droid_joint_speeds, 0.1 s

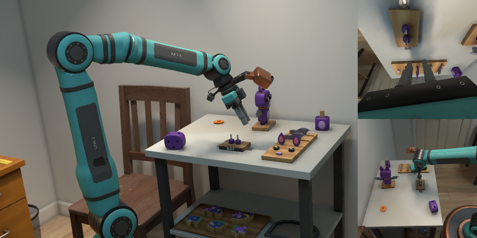R joints 39 -10 120 -23 55 60, 438 -394 104, 2 -43 -90, 100 4 0, 26. Camera -1239 -808 642, 89 36 -28, 35 -93 -10

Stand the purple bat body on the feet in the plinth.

[0.11, 0.33, -0.42, 0.03, 0.06, -0.16, 0.79]
